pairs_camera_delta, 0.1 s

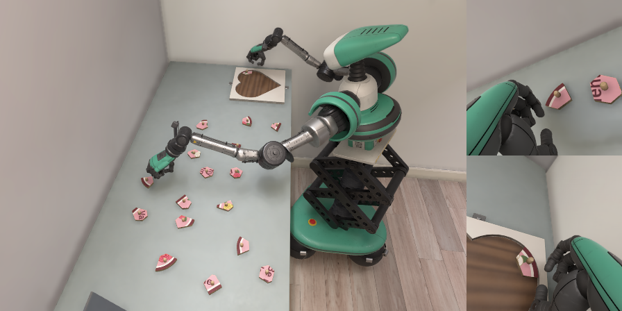R 125 -503 2009, -1 71 71, -85 -37 36, 11, tips 18 29 106, 17 66 108, 6 43 74, -10 40 66, -21 39 59. L -283 75 1436, 0 69 72, 96 -19 19, 9, tips 17 -29 106, 18 -64 107, 6 -44 73, -10 -40 66, -21 -39 60. Base. Camera 1942, 0 -71 -70

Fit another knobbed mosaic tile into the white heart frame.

R: position x=+0 y=+0 z=+1 rotation rx=-0.1 ry=+0.1 rz=+0.0 grip=+1 thumb thumb_x=+0 thumb_y=+0 thumb_z=+0 index index_x=+0 index_y=+0 index_z=+0 middle middle_x=+0 middle_y=+0 middle_z=+0 ring ring_x=+0 ring_y=+0 ring_z=-1 little little_x=+0 little_y=+0 little_z=+0 | L: position x=-16 y=+17 z=-12 rotation rx=-0.5 ry=-2.3 rz=-1.6 grip=+1 thumb thumb_x=+0 thumb_y=+0 thumb_z=+0 index index_x=+0 index_y=-1 index_z=+0 middle middle_x=+0 middle_y=+0 middle_z=+1 ring ring_x=+0 ring_y=+0 ring_z=+0 little little_x=+0 little_y=+0 little_z=+0 | base forward=+0 left=+0 turn_left=+0.0
